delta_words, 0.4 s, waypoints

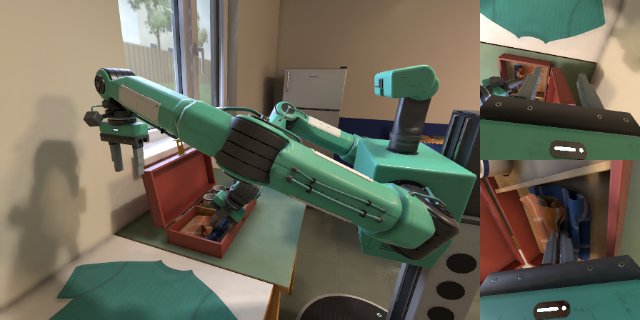R -82 468 692, -54 82 21, 76 58 -30, 4. L -285 217 563, -1 100 0, -94 -1 34, 58. Base. Camera 516, 1 31 95, 100 -2 0

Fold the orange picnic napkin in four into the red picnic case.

R right 12 down 1 near 4 tipaway 0 open 17 L right 0 B500500500
